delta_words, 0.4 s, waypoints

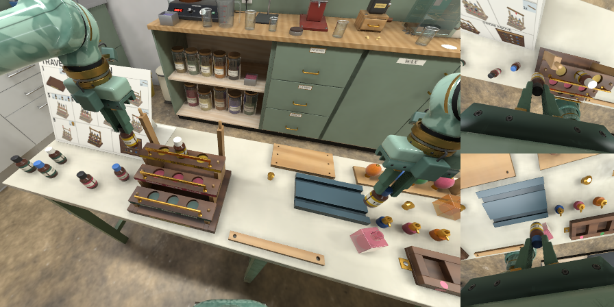R 344 356 198, -4 99 -16, 98 0 -22, 19. L -261 296 334, -1 100 0, 97 0 -23, 19. Base. Head 0 50. Camera 520, 0 77 64, 100 0 0

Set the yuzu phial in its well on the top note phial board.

R right 0 close 19 L right 65 up 11 away 5 tipaway 0 close 18 B500500500
